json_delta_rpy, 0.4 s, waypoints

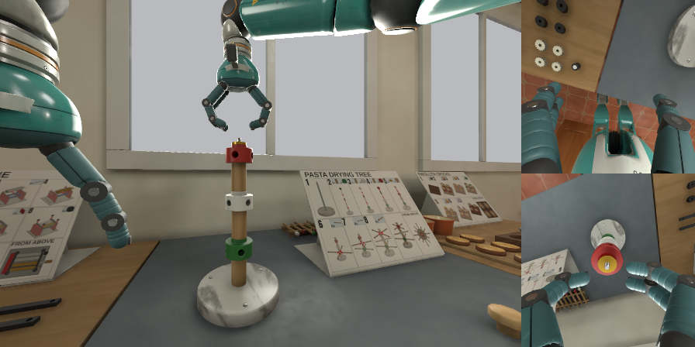R 531 -194 350, 0 0 -100, 49 87 0, 46, tips 0 -32 130, 12 31 131, -12 31 131. L 418 64 192, 0 0 -100, 0 -100 0, 126, tips 0 75 145, 12 -74 147, -12 -74 147. Base. Head -31 0. Camera 186 -46 255, 86 -51 0, -51 -86 0

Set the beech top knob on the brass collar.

{"right": {"position": {"x": 0.2, "y": 0.5, "z": 22.1}, "thumb": {"thumb_x": 0.0, "thumb_y": 0.1, "thumb_z": 0.0}, "index": {"index_x": 0.0, "index_y": 0.4, "index_z": -0.1}, "middle": {"middle_x": 0.0, "middle_y": 0.1, "middle_z": -0.1}}, "left": {"position": {"x": 0.0, "y": -0.1, "z": -0.1}}, "base": {"forward": 0.0, "left": -0.1, "turn_left": 0.0}}
